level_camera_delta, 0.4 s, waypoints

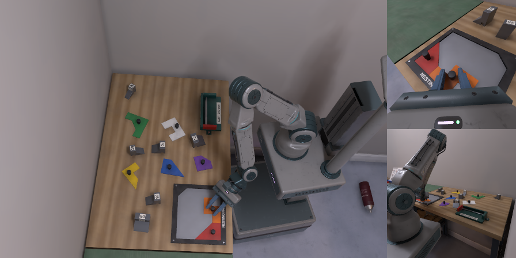R 200 1559 507, -57 62 -54, -69 0 73, 31. Base. Camera 1581, 7 87 49, 100 -8 0

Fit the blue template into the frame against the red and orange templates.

R473459530499501501503 B500500500
